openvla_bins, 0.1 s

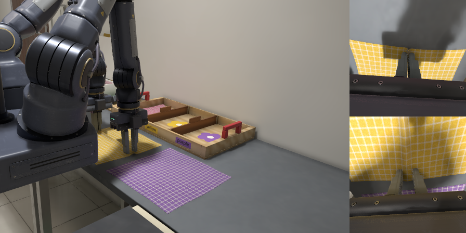R -140 101 930, 0 97 24, 74 -17 66, 20. L -283 45 1074, 0 97 25, 74 -17 66, 2. Base. Camera 1192, 6 -95 -31

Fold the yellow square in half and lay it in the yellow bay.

127 128 128 128 128 128 37 128 128 128 128 128 128 5 128 128 128
